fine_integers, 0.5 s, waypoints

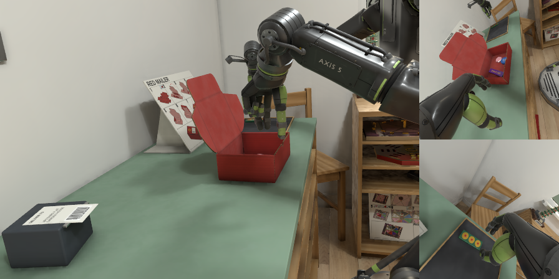R 539 -521 911, -1 0 -100, 3 -100 0, 43, tips 15 18 124, 23 76 125, 6 76 125, -10 40 66, -21 39 60. L 379 295 953, -1 0 -100, -50 87 0, 77, tips 14 -1 124, 24 -93 126, 7 -93 125, -10 -41 66, -21 -39 60. Base. Camera 293 1042 1132, 28 -93 -25, -96 -27 -10
53937,-52094,91128,31384,396,-131,4308,1474,1781,12418,2324,7591,12529,601,7587,12489,-974,4013,6598,-2132,3922,5986,37860,29546,95346,8110,-30197,-3,7725,1446,-65,12445,2371,-9281,12583,658,-9297,12505,-957,-4066,6592,-2115,-3921,5964,0,0,0

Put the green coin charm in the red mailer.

55552,-54647,85635,31313,418,-12,4330,1457,1758,12413,2328,7595,12527,599,7591,12486,-977,4011,6603,-2111,3924,5997,37858,29548,95335,8110,-30198,5,7702,1508,20,12450,2403,-9307,12557,660,-9297,12509,-962,-4067,6520,-2093,-3924,5968,0,-3,0
